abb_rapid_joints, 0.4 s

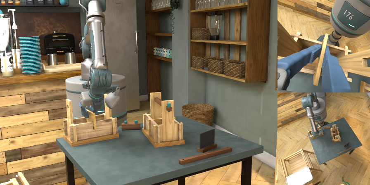R joints -7 51 103 -12 67 -9, 417 -2 107, -61 -28 -74, -42 91 1, 8. Torso joints 259. Base. Camera 1854 153 481, -98 5 -19, 6 100 -3
MoveAbsJ [-7.1,50.6,103.3,-12.5,67.0,-8.5], vmax, fine, tool0;
g_MoveTo 7.7;
Set_torso [259.0];
Set_base [0.0,0.0,0.0];

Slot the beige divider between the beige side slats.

MoveAbsJ [-7.2,51.3,103.0,-12.3,66.7,-8.5], vmax, fine, tool0;
g_MoveTo 0.0;
